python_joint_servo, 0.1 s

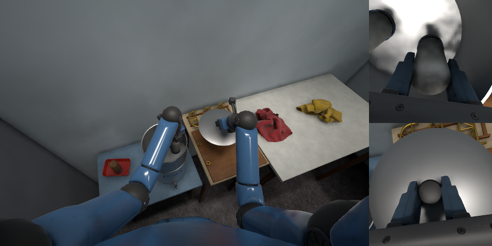R joints 4 5 112 11 -83 163, 569 -207 385, 55 15 -82, 27 -96 0, 33. L joints -24 19 86 0 -105 -125, 510 26 311, 0 0 -100, 52 -85 0, 47. Torso joints 735. Base. Camera 102 -3 1070, 57 -3 -82, -5 -100 0
right.servo_j([0.070, 0.082, 1.949, 0.194, -1.455, 2.836])
right.gripper.move(0.033)
left.servo_j([-0.417, 0.333, 1.496, -0.001, -1.830, -2.176])
left.gripper.move(0.047)
torso.move(0.735)
base.move(0.000, 0.000, 0.000)

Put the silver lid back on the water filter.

right.servo_j([0.070, 0.081, 1.952, 0.194, -1.456, 2.836])
right.gripper.move(0.022)
left.servo_j([-0.417, 0.331, 1.499, -0.001, -1.831, -2.193])
left.gripper.move(0.058)
